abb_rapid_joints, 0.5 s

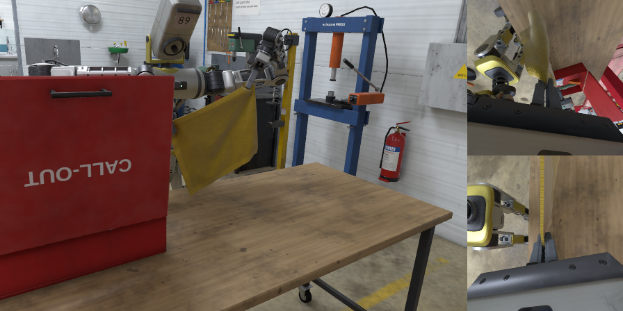R joints 104 58 -93 129 -62 67 -36, 310 -100 277, -12 48 -87, 97 23 0, 3. L joints 114 74 -73 118 134 -97 -62, 300 223 421, 1 -47 -88, 86 -45 25, 5. Torso joints 448. Base. Camera 1470 -650 573, -78 55 -28, 56 83 5
T_ROB_R: MoveAbsJ [104.4,58.3,-93.4,128.6,-61.5,67.5,-36.0], vmax, fine, tool0;
T_ROB_R: g_MoveTo 3.0;
T_ROB_L: MoveAbsJ [114.1,74.3,-72.8,118.1,134.4,-97.4,-62.5], vmax, fine, tool0;
T_ROB_L: g_MoveTo 4.6;
Set_torso [448.1];
Set_base [0.0,0.0,0.0];

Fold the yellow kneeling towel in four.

T_ROB_R: MoveAbsJ [112.2,55.3,-91.7,131.2,-61.3,74.0,-22.3], vmax, fine, tool0;
T_ROB_R: g_MoveTo 0.0;
T_ROB_L: MoveAbsJ [110.5,82.8,-74.8,123.7,132.7,-94.6,-54.1], vmax, fine, tool0;
T_ROB_L: g_MoveTo 0.0;
Set_base [0.0,-0.1,0.0];
